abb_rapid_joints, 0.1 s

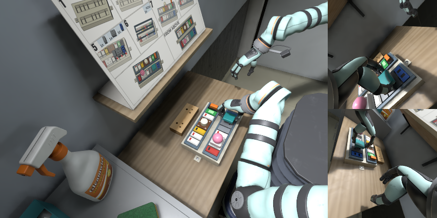R joints 19 64 -35 127 69 -63 27, 373 -206 121, 0 0 -100, 71 71 0, 43, tips 13 11 104, 18 68 105, 4 67 105. L joints 31 14 -63 114 38 -125 115, 345 -13 83, 0 0 -100, -100 0 0, 35, tips 13 -15 104, 17 -62 105, 3 -62 105. Torso joints 291. Base. Camera 269 408 671, 43 -44 -79, -82 -56 -14
T_ROB_R: MoveAbsJ [18.6,63.8,-34.9,127.0,69.2,-62.8,27.1], vmax, fine, tool0;
T_ROB_R: g_MoveTo 43.4;
T_ROB_R: Set_thumb [12.8,11.4,104.3];
T_ROB_R: Set_index [17.6,67.5,105.3];
T_ROB_R: Set_middle [3.5,67.1,105.0];
T_ROB_L: MoveAbsJ [31.3,14.1,-63.3,114.5,38.3,-125.3,115.4], vmax, fine, tool0;
T_ROB_L: g_MoveTo 34.5;
T_ROB_L: Set_thumb [12.6,-15.0,104.4];
T_ROB_L: Set_index [17.3,-61.9,105.1];
T_ROB_L: Set_middle [2.9,-62.4,105.0];
Set_torso [290.7];
Set_base [0.0,0.0,0.0];

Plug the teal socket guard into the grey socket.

T_ROB_R: g_MoveTo 43.6;
T_ROB_R: Set_thumb [12.9,11.1,104.3];
T_ROB_R: Set_index [17.9,67.0,105.3];
T_ROB_R: Set_middle [3.5,67.3,105.0];
T_ROB_L: MoveAbsJ [31.3,14.5,-63.7,114.2,37.8,-124.4,115.4], vmax, fine, tool0;
T_ROB_L: g_MoveTo 19.6;
T_ROB_L: Set_thumb [13.9,-35.8,99.4];
T_ROB_L: Set_index [16.9,-47.6,101.5];
T_ROB_L: Set_middle [3.2,-55.2,103.2];
